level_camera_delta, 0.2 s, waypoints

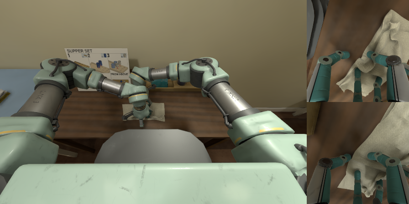R -70 576 383, 0 100 0, 3 0 -100, 51, tips 0 -28 146, 31 17 146, -32 17 146. L -65 576 269, 0 100 0, -88 0 48, 51, tips 0 34 146, 27 -16 146, -31 -18 146. Base. Head 0 55. Camera 591, 0 82 57, 100 0 0

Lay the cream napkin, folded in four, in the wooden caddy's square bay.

R500502498500500500493t500505500i498500500m503499500 L499503502500500500493t500496500i496502501m503502501 B500500500
